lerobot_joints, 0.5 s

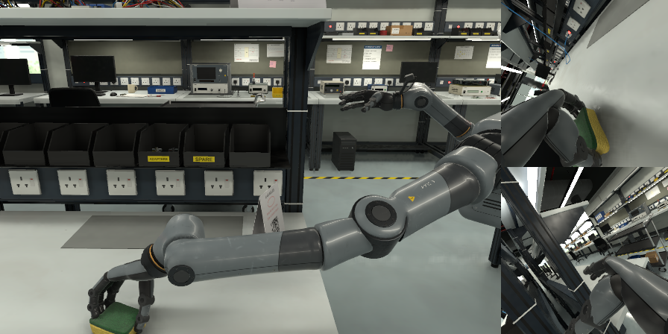R joints 28 58 -1 122 -120 47 -91, 559 -90 344, 36 89 -29, 93 -34 14, 96, tips 17 -13 122, 29 106 124, 6 107 125, -18 107 121. L joints 20 69 9 30 -114 40 136, 501 824 24, -3 39 -92, -94 -32 -10, 72, tips 16 -1 123, 27 -89 125, 6 -90 125, -16 -82 121. Torso joints 524. Camera -109 1066 526, 68 -67 -30, -70 -71 0
{"right_j1.pos": 27.6, "right_j2.pos": 57.9, "right_j3.pos": -1.5, "right_j4.pos": 122.2, "right_j5.pos": -120.3, "right_j6.pos": 47.0, "right_j7.pos": -91.3, "right_grip.pos": 100, "right_thumb_x.pos": 16.8, "right_thumb_y.pos": -12.7, "right_thumb_z.pos": 121.9, "right_index_x.pos": 29.1, "right_index_y.pos": 105.9, "right_index_z.pos": 123.5, "right_middle_x.pos": 5.6, "right_middle_y.pos": 107.0, "right_middle_z.pos": 124.6, "right_ring_x.pos": -18.0, "right_ring_y.pos": 106.8, "right_ring_z.pos": 121.1, "left_j1.pos": 19.6, "left_j2.pos": 69.1, "left_j3.pos": 8.7, "left_j4.pos": 29.9, "left_j5.pos": -113.7, "left_j6.pos": 40.3, "left_j7.pos": 135.9, "left_grip.pos": 75, "left_thumb_x.pos": 16.2, "left_thumb_y.pos": -1.1, "left_thumb_z.pos": 123.0, "left_index_x.pos": 27.4, "left_index_y.pos": -89.3, "left_index_z.pos": 124.8, "left_middle_x.pos": 5.6, "left_middle_y.pos": -90.2, "left_middle_z.pos": 124.7, "left_ring_x.pos": -15.8, "left_ring_y.pos": -82.5, "left_ring_z.pos": 121.0, "t1.pos": 523.7}

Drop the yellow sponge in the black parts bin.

{"right_j1.pos": 27.7, "right_j2.pos": 57.9, "right_j3.pos": -1.4, "right_j4.pos": 122.3, "right_j5.pos": -120.4, "right_j6.pos": 47.1, "right_j7.pos": -91.2, "right_grip.pos": 100, "right_thumb_x.pos": 16.8, "right_thumb_y.pos": -12.7, "right_thumb_z.pos": 121.9, "right_index_x.pos": 29.1, "right_index_y.pos": 105.9, "right_index_z.pos": 123.5, "right_middle_x.pos": 5.6, "right_middle_y.pos": 107.0, "right_middle_z.pos": 124.6, "right_ring_x.pos": -18.0, "right_ring_y.pos": 106.8, "right_ring_z.pos": 121.1, "left_j1.pos": 22.6, "left_j2.pos": 68.3, "left_j3.pos": 3.4, "left_j4.pos": 33.5, "left_j5.pos": -118.8, "left_j6.pos": 40.6, "left_j7.pos": 145.0, "left_grip.pos": 60, "left_thumb_x.pos": 17.0, "left_thumb_y.pos": -7.0, "left_thumb_z.pos": 123.8, "left_index_x.pos": 27.3, "left_index_y.pos": -85.8, "left_index_z.pos": 125.1, "left_middle_x.pos": 5.6, "left_middle_y.pos": -86.7, "left_middle_z.pos": 124.4, "left_ring_x.pos": -16.1, "left_ring_y.pos": -82.0, "left_ring_z.pos": 121.0, "t1.pos": 523.6}
